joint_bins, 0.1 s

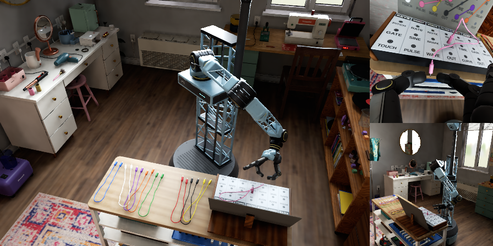R joints -71 81 40 101 60 -88 50, 124 688 49, 74 37 -56, 57 -79 24, 21, tips 0 -23 158, 30 125 157, 0 21 160, -30 125 157. Torso joints 613. Base. Camera 1189 1318 1410, -46 -62 -63, -80 60 0

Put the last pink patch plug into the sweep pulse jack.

129 130 126 125 125 130 129 35 128 128 128 128 128 128 128 128 128 128 128 128 128 128 128 128
